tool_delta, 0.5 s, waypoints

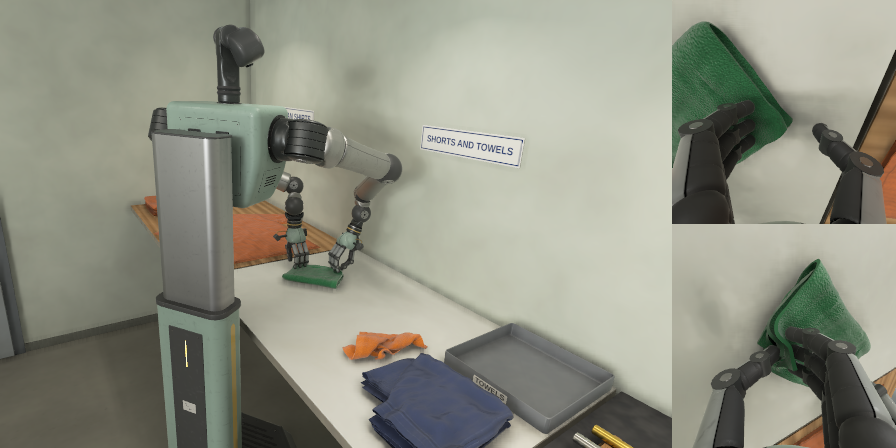R 41 676 1597, -34 91 -21, -79 -40 -46, 9, tips 0 -14 145, 23 11 146, 0 13 147, -23 10 146. L -137 685 1667, 4 100 -4, -55 5 83, 67, tips 0 43 145, 23 -42 147, 0 -41 146, -23 -42 147. Base. Camera 722, 1 30 95, 100 -5 0

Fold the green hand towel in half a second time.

R498508489500500500508t500495500i500505500m500504500r500505500 L500500500500500500501t500500500i500500500m500500500r500500500 B500500500
